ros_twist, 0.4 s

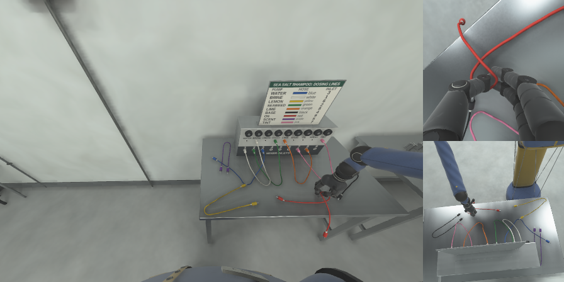R 548 -699 896, 0 0 -100, 63 77 0, 0, tips 0 -3 174, 15 3 178, -15 4 177. Base. Camera 138 -13 1743, 73 -1 -68, -1 -100 -1

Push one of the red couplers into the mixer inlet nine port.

twist: {linear: {x: -0.002, y: 0.027, z: 0.126}, angular: {x: 0.00, y: 0.00, z: -0.17}}
gripper: {position: 0.000}
thumb: {thumb_x: 0.000, thumb_y: 0.000, thumb_z: 0.000}
index: {index_x: 0.000, index_y: 0.000, index_z: 0.000}
middle: {middle_x: 0.000, middle_y: 0.000, middle_z: 0.000}
cmd_vel: {linear: {x: 0.000, y: 0.000}, angular: {z: 0.000}}
